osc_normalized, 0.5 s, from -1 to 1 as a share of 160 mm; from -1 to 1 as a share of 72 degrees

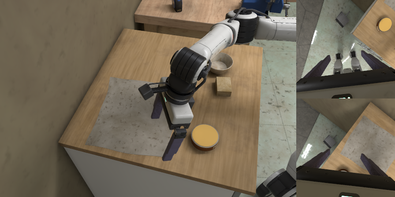R 615 -329 93, 23 -7 -97, -28 -96 0, 128. L 371 -31 179, 0 0 -100, 0 -100 0, 128. Camera 799 13 730, -26 -58 -77, -88 47 -6

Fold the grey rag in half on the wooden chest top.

[0.008, 0.000, -0.344, 0.001, 0.003, -0.269, 0.25, 0.000, 0.000, 0.000, 0.000, 0.000, 0.000, -1.00]
